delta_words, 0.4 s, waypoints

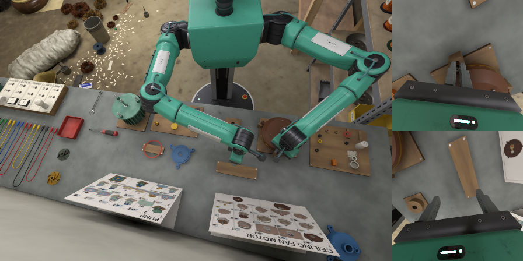R 89 877 229, 0 100 0, -38 0 -93, 80. L 296 956 260, 0 100 0, -63 0 77, 8. Base. Camera 1810, -11 92 38, 99 12 0

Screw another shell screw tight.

R up 1 away 1 L right 6 near 2 ccw 49 open 15 B501500500
